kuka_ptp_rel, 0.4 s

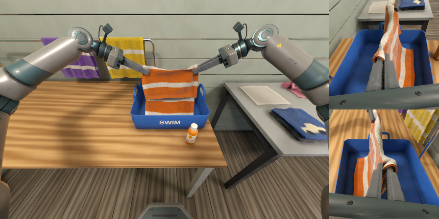R joints 86 50 -62 94 -61 66 -33, 665 -151 270, 19 82 -54, 97 -23 0, 8. L joints 90 47 -69 98 117 -58 -26, 663 90 266, 21 -82 -54, -97 -25 0, 3. Torso joints 557. Base. Head 0 42. Camera 139 0 489, 74 0 -67, 0 -100 0

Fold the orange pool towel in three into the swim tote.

R: PTP_REL {A1 -2.09, A2 -2.81, A3 -0.82, A4 -5.61, A5 -1.37, A6 0.25, A7 -4.42}
R: GRIP(6.6)
L: PTP_REL {A1 -2.43, A2 -2.97, A3 -0.36, A4 -6.19, A5 -0.88, A6 -1.43, A7 -4.88}
L: GRIP(0.0)
